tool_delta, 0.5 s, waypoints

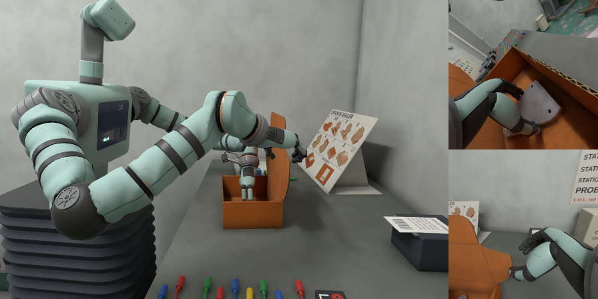R 132 152 658, 19 68 71, 97 -3 -24, 35, tips 13 15 104, 17 63 105, 3 63 105. L 65 353 863, 0 100 0, -2 0 100, 60, tips 11 -4 105, 18 -78 107, 4 -75 105. Base. Camera 368, 0 20 98, 100 0 0

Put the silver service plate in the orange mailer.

R500500500500500500501t500500500i500500500m500500500 L500500501500500500504t499502500i501498500m500498500 B500500500
